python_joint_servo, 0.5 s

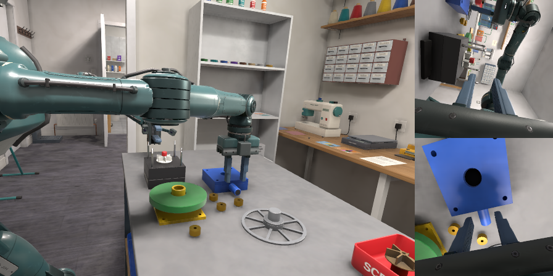R joints 89 15 -96 46 -86 86 -50, 620 -152 53, 0 -1 -100, 99 -15 0, 39. L joints 88 47 -119 78 17 72 149, 479 127 125, -15 -99 1, 1 1 100, 30. Torso joints 365. Base. Camera 203 -714 323, 48 85 -22, 88 -48 6
right.servo_j([1.561, 0.255, -1.680, 0.801, -1.503, 1.493, -0.876])
right.gripper.move(0.039)
left.servo_j([1.532, 0.822, -2.073, 1.359, 0.292, 1.255, 2.598])
left.gripper.move(0.030)
torso.move(0.365)
base.move(0.000, 0.000, 0.000)

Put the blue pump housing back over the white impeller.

right.servo_j([1.508, 0.245, -1.692, 0.782, -1.520, 1.439, -0.883])
